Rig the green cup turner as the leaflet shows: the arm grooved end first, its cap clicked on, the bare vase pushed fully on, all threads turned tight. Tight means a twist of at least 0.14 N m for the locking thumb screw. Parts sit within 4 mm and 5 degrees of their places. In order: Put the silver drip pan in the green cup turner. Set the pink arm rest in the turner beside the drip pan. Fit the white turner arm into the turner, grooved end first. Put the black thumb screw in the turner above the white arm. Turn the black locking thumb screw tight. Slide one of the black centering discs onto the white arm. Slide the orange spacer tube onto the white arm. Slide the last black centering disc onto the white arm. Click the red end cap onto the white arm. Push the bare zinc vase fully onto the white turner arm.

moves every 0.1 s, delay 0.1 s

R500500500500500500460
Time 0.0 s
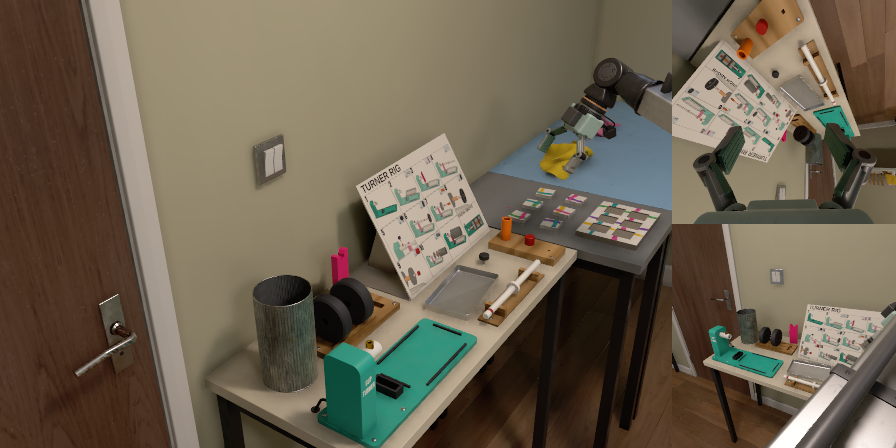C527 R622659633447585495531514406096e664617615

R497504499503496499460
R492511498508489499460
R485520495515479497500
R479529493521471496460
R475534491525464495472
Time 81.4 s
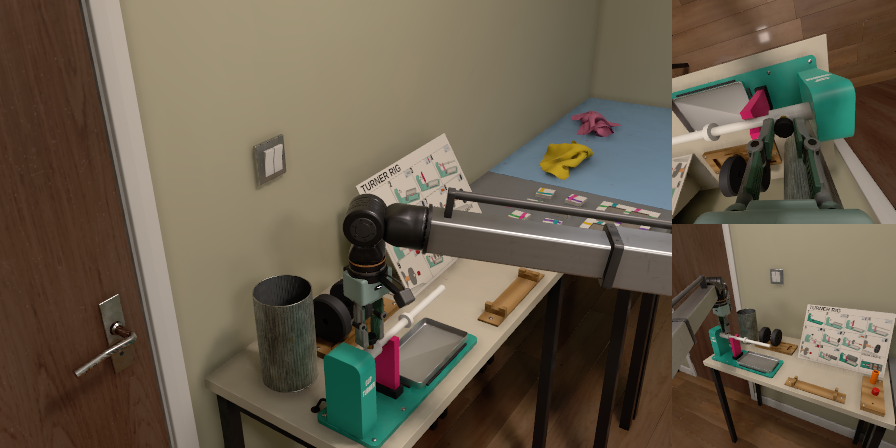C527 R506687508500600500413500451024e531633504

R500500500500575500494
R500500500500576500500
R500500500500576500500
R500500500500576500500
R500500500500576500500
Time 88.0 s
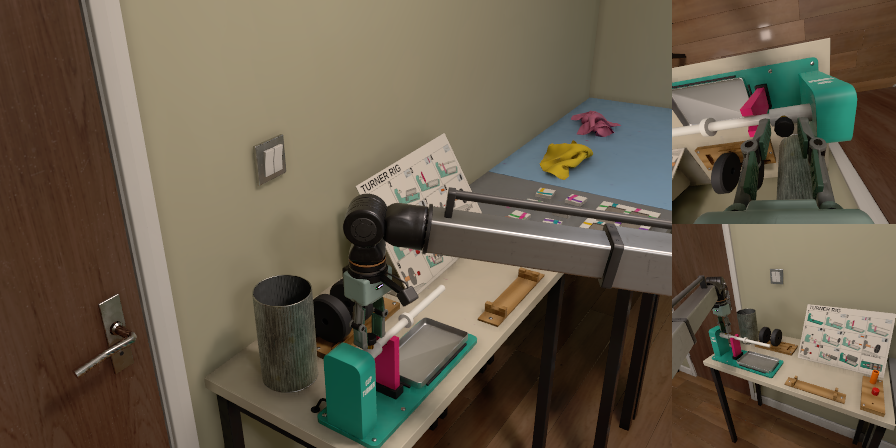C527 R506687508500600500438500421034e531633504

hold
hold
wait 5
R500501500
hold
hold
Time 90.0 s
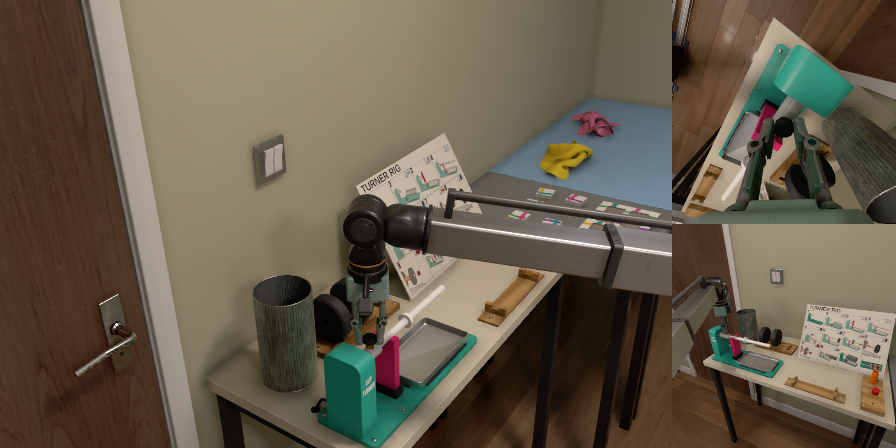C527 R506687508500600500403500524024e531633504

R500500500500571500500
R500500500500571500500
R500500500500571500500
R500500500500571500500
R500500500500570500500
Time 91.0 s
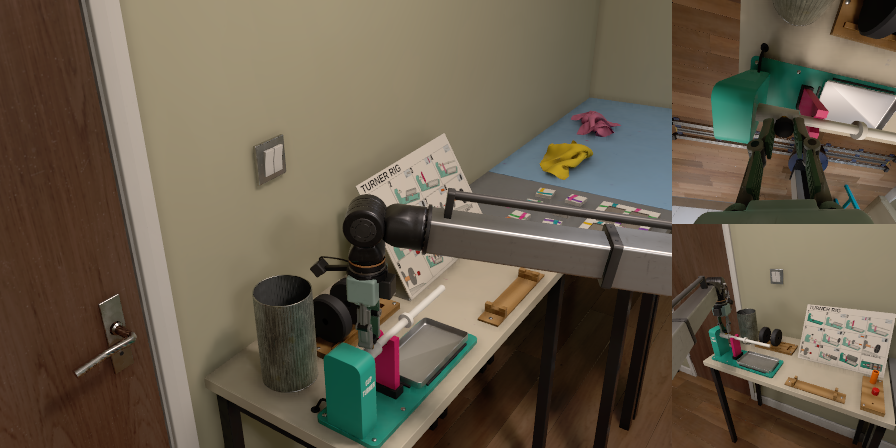C527 R506687508500600500557500582024e531633504

R500500500500571500500
R500500500500569500500
R500500500500558500500
R500500500500544500500
R500500499500533500500
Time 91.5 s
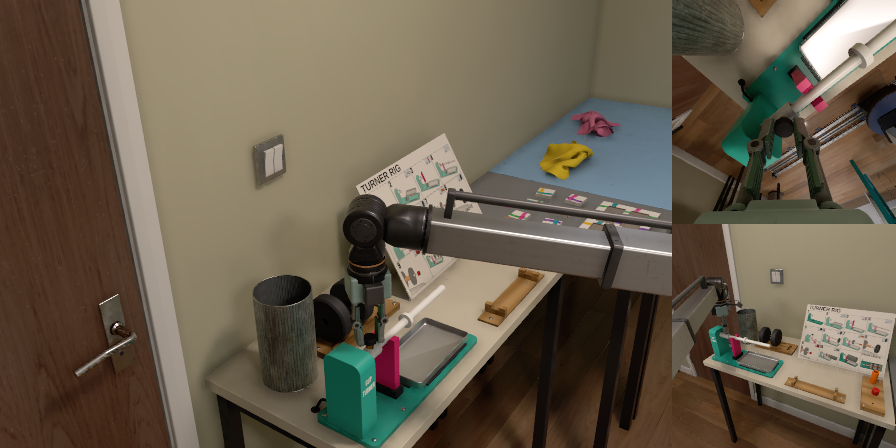C527 R506687508500600500600500510024e531633504

R500500499500528500500
R500500499500526500500
R500500500500525500500
R500500500500525500500
R500499500500525500500
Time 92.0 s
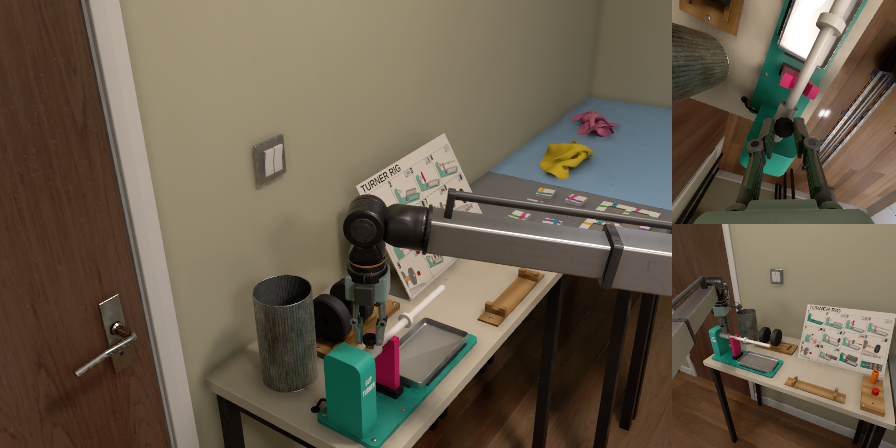C527 R506687508500600500596500473024e531633504

R500499500500525500500
R500499500500525500500
R500499499500525500500
R500499499500525500500
R500499499500525500500
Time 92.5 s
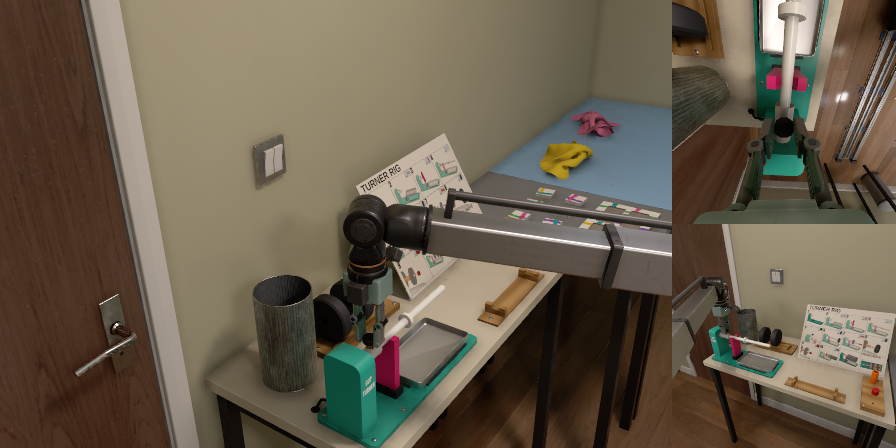C527 R506687508500600500581500442024e531633504

R500499500500525500500
R500499500500525500500
R500499500500525500500
R500499500500525500500
R500499500500524500500
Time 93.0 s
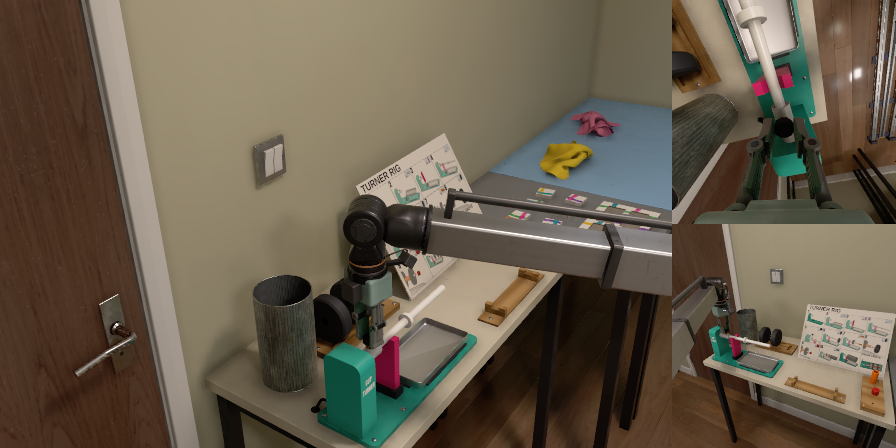C527 R506687508500600500557500418024e531633504

R500499500500524500500
R500499500500525500500
R500499500500525500500
R500499500500525500500
R500499500500525500500
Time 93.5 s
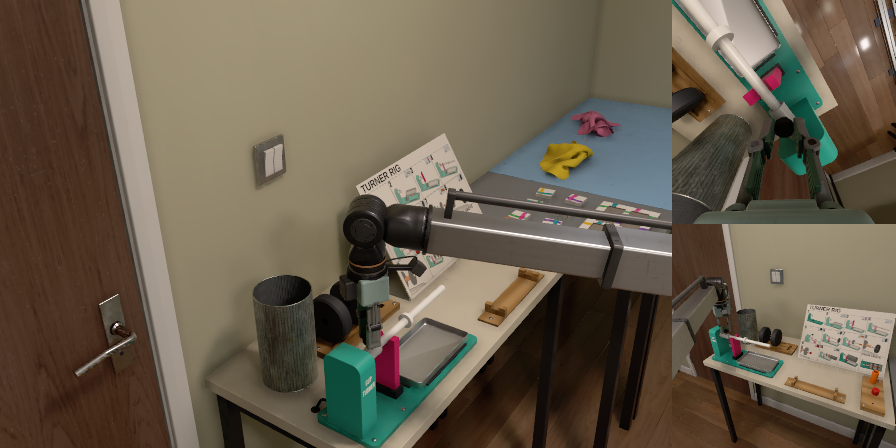C527 R506687508500600500526500403024e531633504

R500499500500524500500
R500499500500517500500
hold
hold
hold
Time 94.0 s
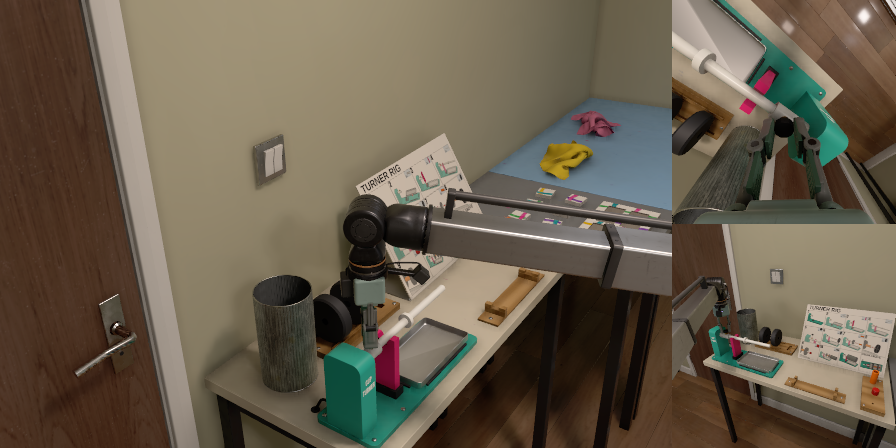C527 R506687508500600500505500400024e531633504

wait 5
R500498500
hold
hold
R500499500501492500511
R500499500501482500500
R500499500501464500500
R500499500500449500500
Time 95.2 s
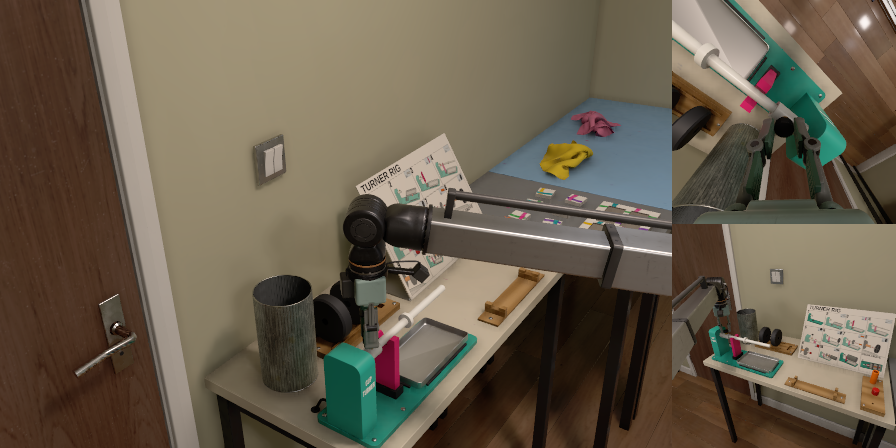C527 R506687508500600500520500402035e531633504

R500501499500439500500
R500501500500434500500
R500500500500432500500
R500500500500431500500
R500500500500431500500
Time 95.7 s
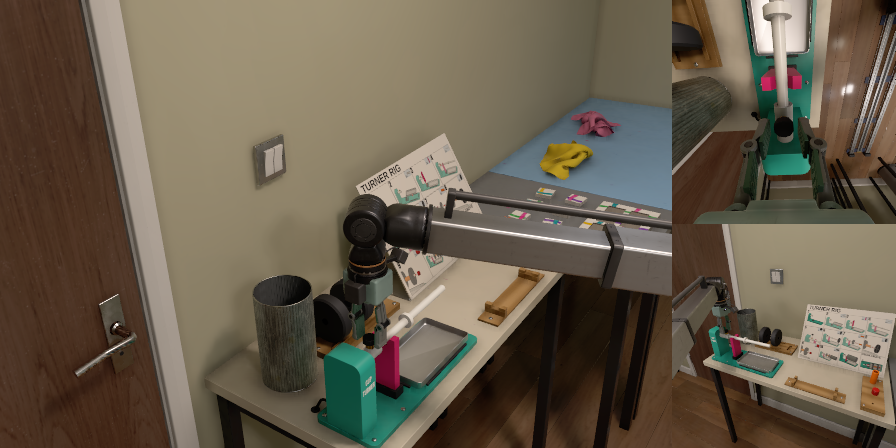C527 R506687508500600500588500453035e531633504

R500500500500432500500
R500500500500432500500
R500500500500432500500
R500500500500431500500
R500500500500431500500
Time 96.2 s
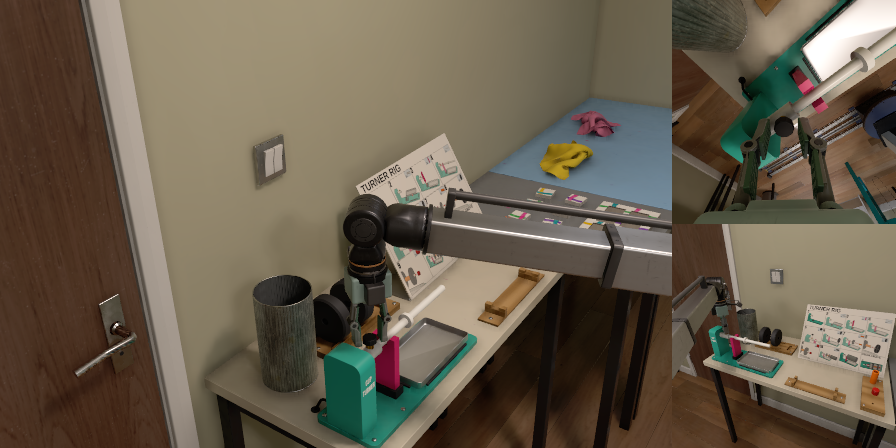C527 R506687508500600500590500544035e531633504

R500500500500431500500
R500500500500432500500
R500500500500432500500
R500500500500432500500
R500500500500431500500
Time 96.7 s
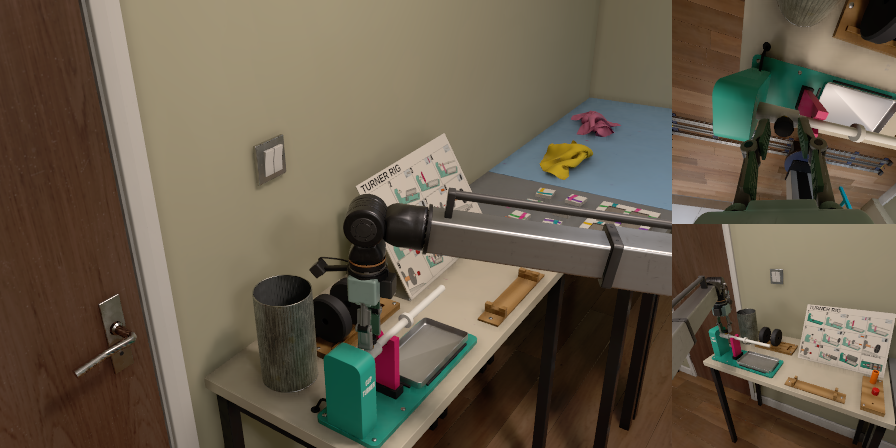C527 R506687508500600500518500598035e531633504

R500500500500433500500
R500500500500444500500
R500500500500458500500
R500500500500475500500
hold
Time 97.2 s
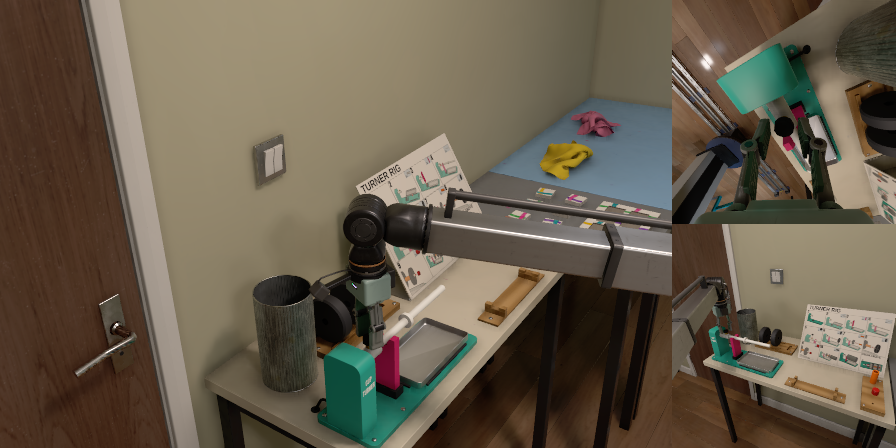C527 R506687508500600500448500586035e531633504

hold
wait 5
R500501500
hold
hold
R500500500500508500482
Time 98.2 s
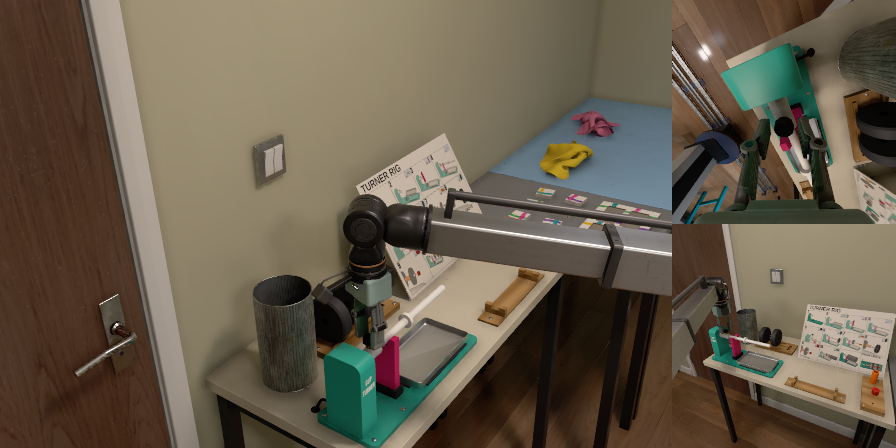C527 R506687508500600500445500584035e531633504

R500500500500516500500
R500500500500523500500
R500500500500525500500
R500500500500526500500
R500500500500527500500
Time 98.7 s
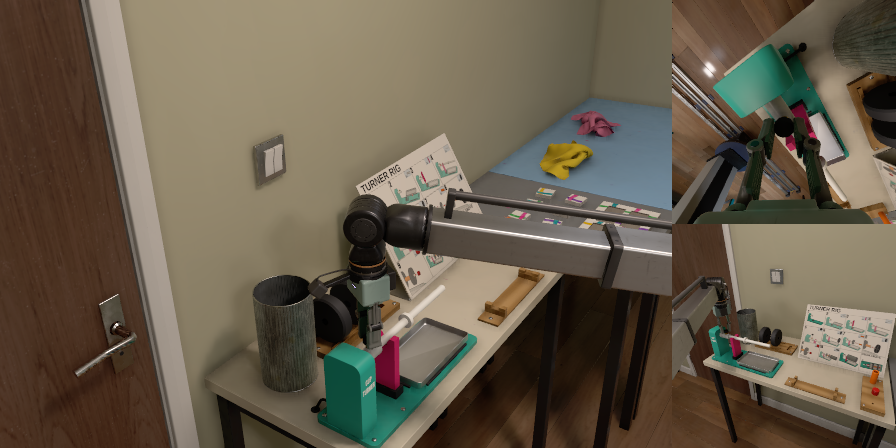C527 R506687508500600500470500595024e531633504

R500500500500527500500
R500500500500527500490
R500500500500526500500
R500500500500526500500
R500500500500526500500
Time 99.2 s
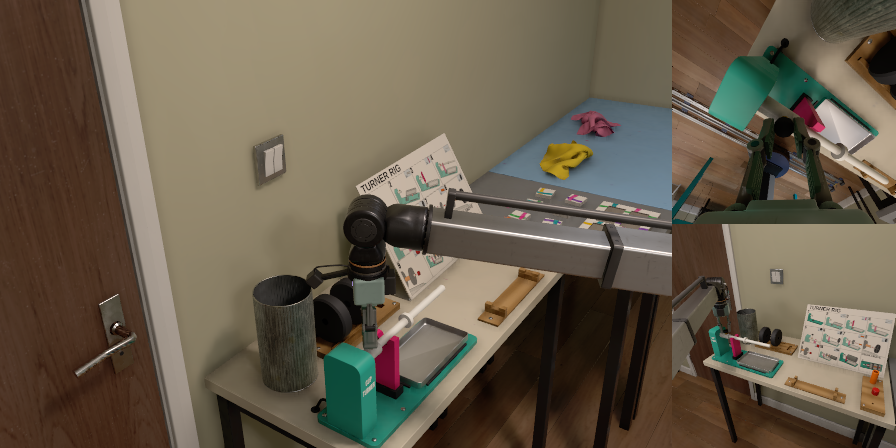C527 R506687508500600500506500600024e531633504

R500500500500527500500
R500500500500527500500
R500500500500527500500
R500500500500526500500
R500500500500526500500
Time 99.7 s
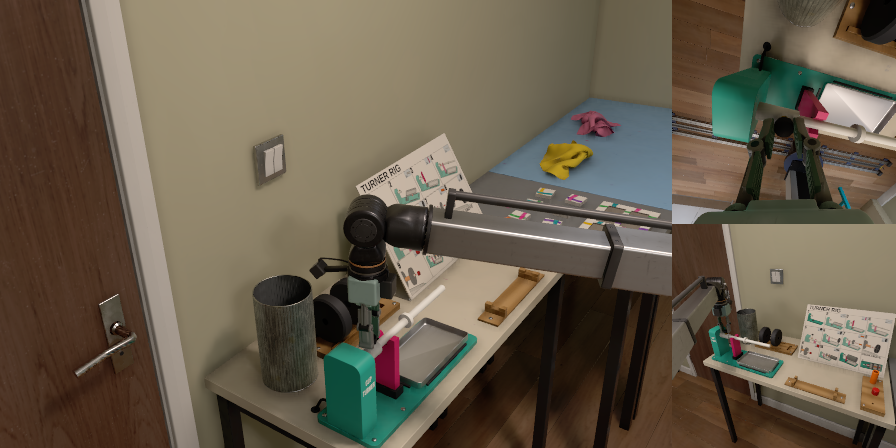C527 R506687508500600500542500591024e531633504

R500500500500526500500
R500500500500527500500
R500500500500527500500
R500500500500527500500
R500500500500526500500
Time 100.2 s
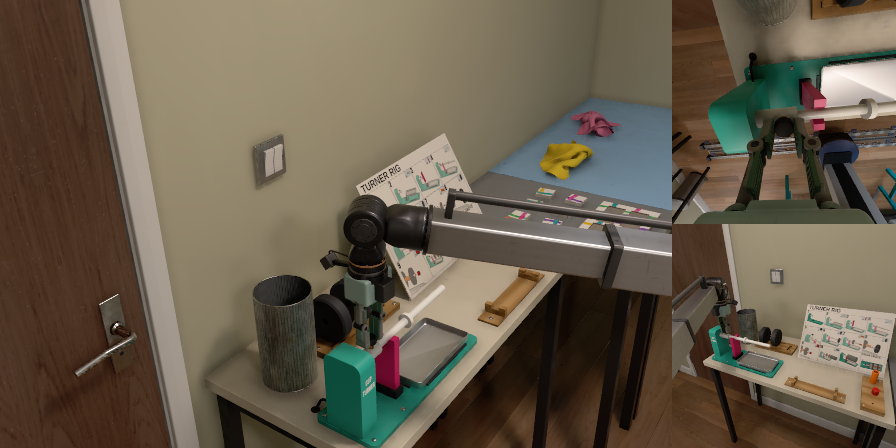C527 R506687508500600500572500570024e531633504

R500500500500526500500
R500500500500526500500
R500500500500527500500
R500500500500527500500
R500500500500527500500
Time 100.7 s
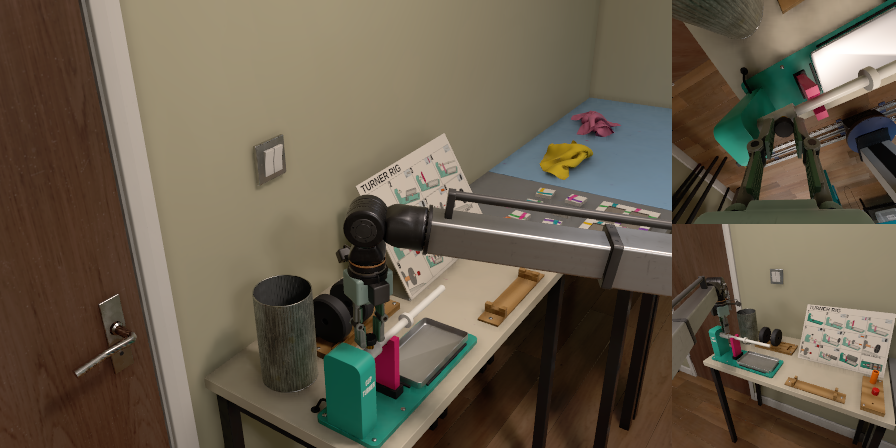C527 R506687508500600500592500539024e531633504

R500500500500526500500
R500500500500526500500
R500500500500526500500
R500500500500527500500
R500500500500527500500
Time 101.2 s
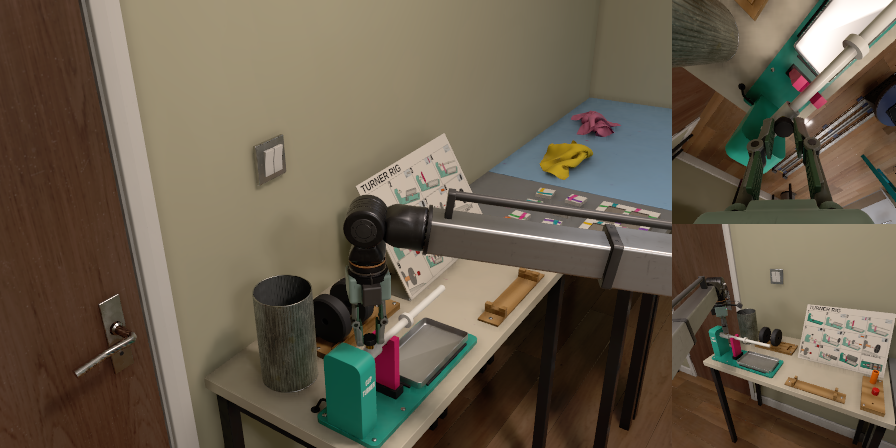C527 R506687508500600500600500504024e531633504

R500500500500527500500
R500500500500526500500
R500500500500526500500
R500500500500526500500
R500500500500527500500
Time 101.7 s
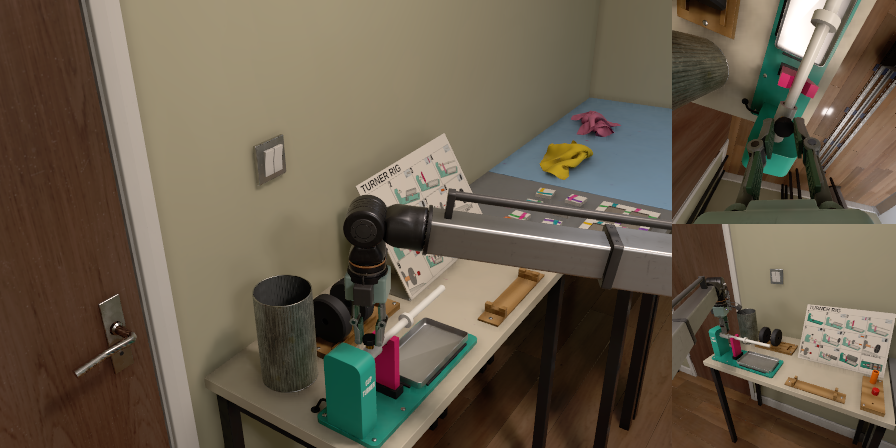C527 R506687508500600500596500471024e531633504

R500500500500527500500
R500500500500527500500
R500500500500527500500
R500500500500526500500
R500500500500499500500
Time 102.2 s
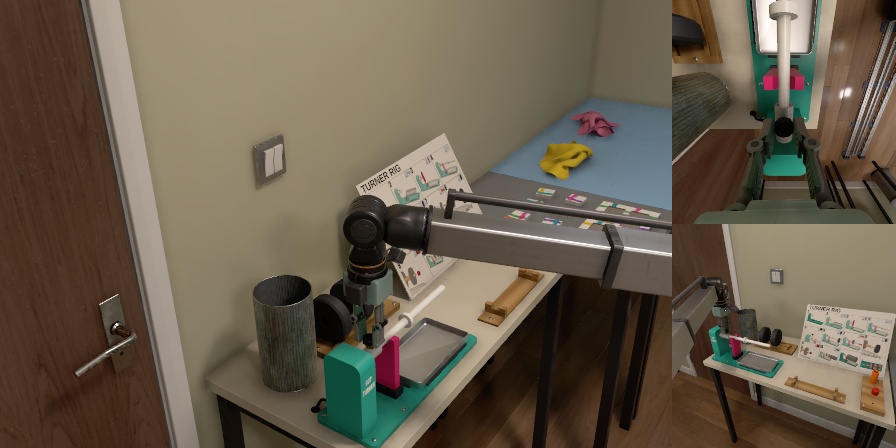C527 R506687508500600500577500436024e531633504

hold
hold
hold
hold
R500500500500506500500
